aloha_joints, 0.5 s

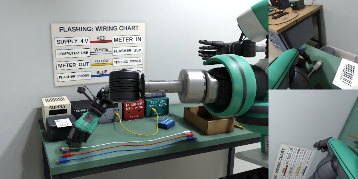R joints 117 47 -86 138 -153 74 17, 503 5 377, 61 79 11, 75 -53 -39, 96, tips 15 -12 123, 21 106 124, 4 106 125, -13 107 122, -28 104 102. L joints 112 76 -120 88 -125 96 -12, 457 614 29, 28 38 -88, 79 -61 -1, 36, tips 16 -11 117, 15 -80 114, 7 -43 74, -10 -40 66, -21 -39 59. Torso joints 174. Base. Camera -684 803 527, 90 -36 -25, -37 -93 0
[1.959, 1.326, -2.095, 1.545, -2.174, 1.679, -0.212, 0.38, 0.016, -0.011, 0.117, 0.015, -0.080, 0.114, 0.007, -0.043, 0.074, -0.010, -0.040, 0.066, -0.021, -0.039, 0.059, 2.036, 0.826, -1.497, 2.416, -2.673, 1.295, 0.303, 1.00, 0.015, -0.012, 0.123, 0.021, 0.106, 0.124, 0.004, 0.106, 0.125, -0.013, 0.107, 0.122, -0.028, 0.104, 0.102, 0.174, 0.000, 0.000, 0.000]

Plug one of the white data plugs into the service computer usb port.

[1.898, 1.206, -2.045, 1.290, -1.991, 1.788, -0.071, 0.19, 0.017, -0.022, 0.107, 0.017, -0.067, 0.108, 0.007, -0.043, 0.073, -0.010, -0.040, 0.066, -0.021, -0.039, 0.059, 2.036, 0.826, -1.497, 2.416, -2.673, 1.295, 0.303, 1.00, 0.015, -0.012, 0.123, 0.021, 0.106, 0.124, 0.004, 0.106, 0.125, -0.013, 0.107, 0.122, -0.028, 0.104, 0.102, 0.174, 0.000, 0.000, 0.000]
